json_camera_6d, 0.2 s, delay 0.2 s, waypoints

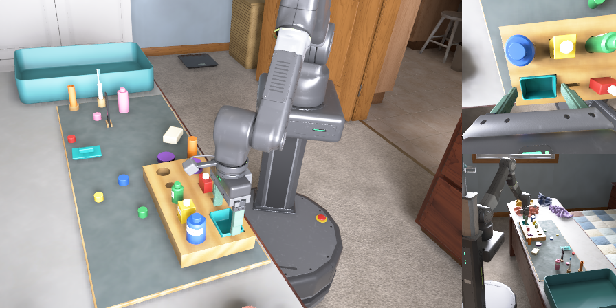R -10 135 917, -8 83 55, -40 -53 75, 90. Base. Camera 1400, 8 -83 -55
{"arm": {"position": [-0.010, 0.135, 0.917], "rotation": [-0.913, 0.162, -0.374, -0.400, -0.530, 0.748], "gripper": 0.090}, "base": [0.000, 0.000, 0.000]}

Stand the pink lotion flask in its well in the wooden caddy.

{"arm": {"position": [-0.038, 0.064, 0.933], "rotation": [-0.913, 0.162, -0.374, -0.400, -0.530, 0.748], "gripper": 0.090}, "base": [0.000, 0.000, 0.000]}
